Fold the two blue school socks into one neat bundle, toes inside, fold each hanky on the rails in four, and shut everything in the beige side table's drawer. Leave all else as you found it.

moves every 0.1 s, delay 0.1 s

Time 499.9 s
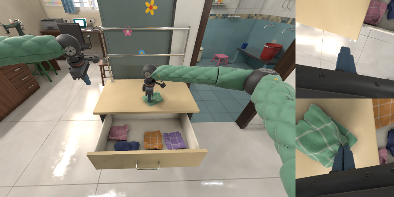C540 R504634406500600500490500400002e618565351 L419591390500597524502524403000e323528295 E500539

R504483500500506500500
R503487500500505500500
R502492500
hold
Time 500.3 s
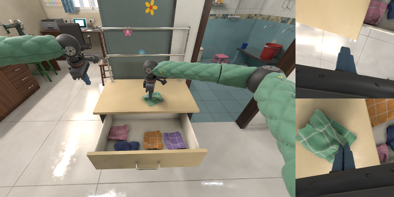C540 R505629406500600500484500401002e619562350 L419591390500597524502524403000e323528295 E500539

hold
R501499499
hold
R502497500500502500500 L502499499
R504494501500505500500 L503499499
R506490503500508500500 L505500499499499500500
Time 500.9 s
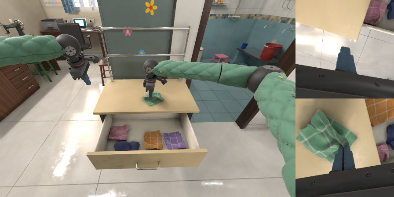C540 R506628406500600499481500402002e619562350 L420591390500597524502524403000e324528295 E500539

R507488504500511500500 L507501498499499500510
R508486505500513500500 L509502498499498500506
R509485506500515500500 L511502499499498500507
R510484507500516500500 L512502499499498500500
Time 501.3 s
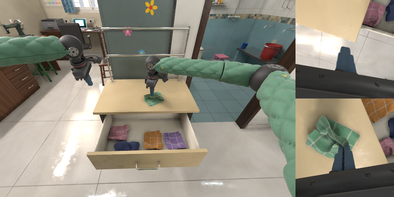C540 R509623409500600499463499407002e621560350 L423592390499597522505523403000e325528298 E500539

R511485506500517500500 L513503499499497499500
R511486506500517500500 L514503499499497499500
R511486506500517500500 L516503499499498500504e512495517
R510487506500517500500 L517504498498498500500
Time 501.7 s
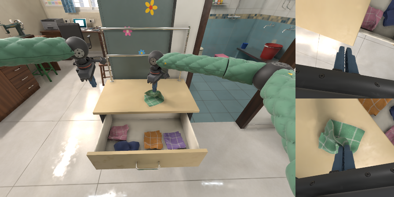C540 R513618412500600499442499419002e623558348 L428594390499598521508521403006e328527302 E500539

R511489505501516500500 L517504498498498499500
R511491505501516500500 L517505499499498499500
R511492505500516500500e499496501 L518505499499498500503
R511494505500517500500 L519505499499497500500
